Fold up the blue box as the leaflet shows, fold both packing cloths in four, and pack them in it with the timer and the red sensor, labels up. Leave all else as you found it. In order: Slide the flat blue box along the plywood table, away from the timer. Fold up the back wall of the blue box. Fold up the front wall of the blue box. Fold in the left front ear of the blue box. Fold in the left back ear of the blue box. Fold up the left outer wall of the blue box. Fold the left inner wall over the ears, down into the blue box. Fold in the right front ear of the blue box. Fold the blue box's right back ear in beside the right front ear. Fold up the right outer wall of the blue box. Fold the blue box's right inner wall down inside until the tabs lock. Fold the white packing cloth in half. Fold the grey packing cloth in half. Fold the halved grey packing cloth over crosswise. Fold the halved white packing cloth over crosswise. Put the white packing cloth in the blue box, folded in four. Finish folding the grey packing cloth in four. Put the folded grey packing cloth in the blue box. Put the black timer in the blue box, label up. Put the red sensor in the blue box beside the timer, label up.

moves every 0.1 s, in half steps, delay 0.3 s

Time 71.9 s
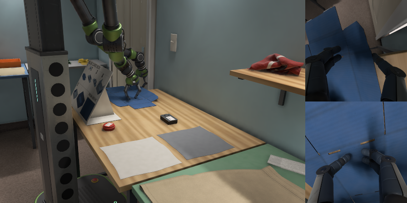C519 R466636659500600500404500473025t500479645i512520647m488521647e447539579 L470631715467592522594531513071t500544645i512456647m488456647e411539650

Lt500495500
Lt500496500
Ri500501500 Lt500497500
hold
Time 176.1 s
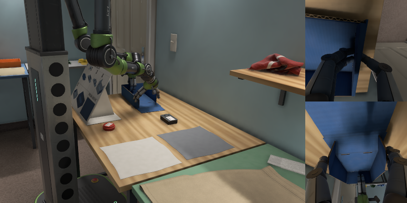C519 R491628626482589542408500461126t500423645i512575646m488577645e440549527 L462631688498600505462495592004t500511643i512490644m488490644e397547633

Rm500494502
hold
Rt500501500i500499500m500498501
R499500502t500508502i500493502m500494502
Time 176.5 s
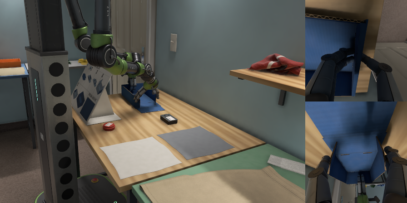C519 R491628626482589542408500461126t500426646i512574647m488574647e440549528 L462631688498600505462495592004t500511643i512490644m488490644e397547633

R499500502502498501500t500517505i500487504m500487504
R499500502502496501500t500525506i500480505m500478506
R500500500503494500500t500522504i500483504m500478505
Rt500516501i500487502m500481503
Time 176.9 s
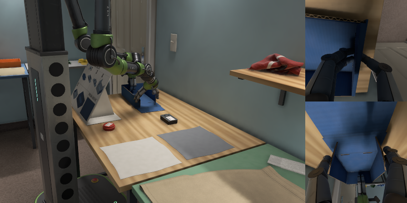C519 R491628626482589542408499461114t500436649i512565649m488569648e440549528 L462631688498600505462495592004t500511643i512490644m488490644e397547633

R499500502503496500500t500510499i500492500m500486501
R499500502502496501500t500507499i500494499m500489500
R499498504502494501500t500506498i500495498m500490499
Rt500507498i500495498m500490498
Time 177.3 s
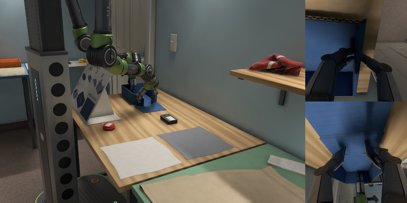C519 R491628626481589542409500458079t500454651i512549652m488552652e440549528 L462631688498600505461495592004t500511643i512490644m488491644e397547633

R498498503503496500500t500508497i500494498m500491498
R498500503503496500500t500511496i500492497m500491497
R498500503503496502500t500507496m500494497
R498500503503496502500t500497498i500502498m500501498 Lt500480489m500510496
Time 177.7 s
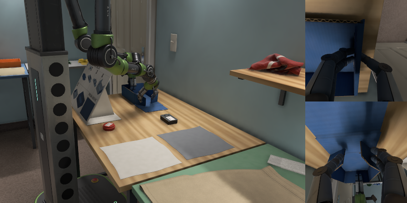C519 R491628627479588542410500456063t500462649i512542650m488542650e441549529 L462631688498600505461495592004t500511643i512490644m488491644e397547633

Rt500495500i500500499m500499499
R498498503504498501500t500486500i500509499m500507499
R498498503t500493500i500502499m500501499
R496498505503498502500t500488499i500510499m500509499
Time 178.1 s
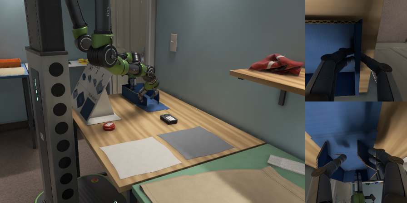C519 R490628628477587543412500453058t500464646i512538647m488540647e441549529 L462631688498600505461495592004t500511643i512490644m488492644e397547633

R496500505t500495500i500504500m500504500
R496500505503498502500m500504500
R495500506t500502500i500498500m500499500
R497500508504500501500t500508500i500494500m500494500
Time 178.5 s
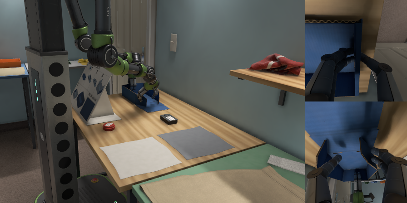C519 R490628629476586545412500452077t500453645i512546647m488548647e441549530 L462631688498600505461495592004t500511643i512490644m488491644e397547633

R494500511504500501500t500514499i500489500m500488500
R493500515506500502500t500520497i500485499m500483499
R490498523508498503500t500497500i500501500m500496500
R488498529508498503500i500506500
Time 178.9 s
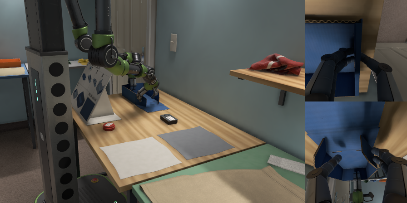C519 R489628630474585546412500452060t500463645i512538647m488543646e441549530 L462631688498600505461495592004t500511643i512490644m488492644e397547633

R486498532508500503500m500504500
Rm500501500
R493498512
hold
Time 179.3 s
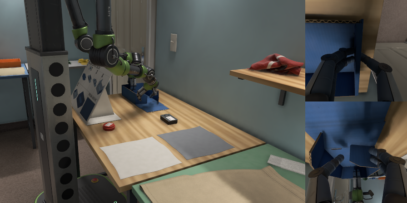C519 R488628634472583549413500451066t500459645i512540647m488543646e443549532 L462631688498600505461495592004t500511643i512490644m488491644e397547633

hold
Rm500499501
Rt500499500i500501500
R500494493t500497500i500503500m500501501 L498500499
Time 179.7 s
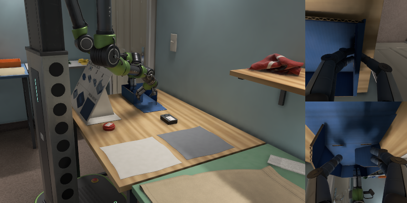C519 R487628636472582550413500451068t500457645i512541646m488543646e443549532 L462631688498600505462495592004t500511643i512490644m488491644e397547633

R503484482496502499500t500499500i500501500m500500501 L498502499
R506474472494502498500t500495500i500505500m500505500 L498504499
R508470470492502497500t500499500i500501500m500502499 L498504499
R509472472494502495500t500494500i500507500m500508499 L498504499
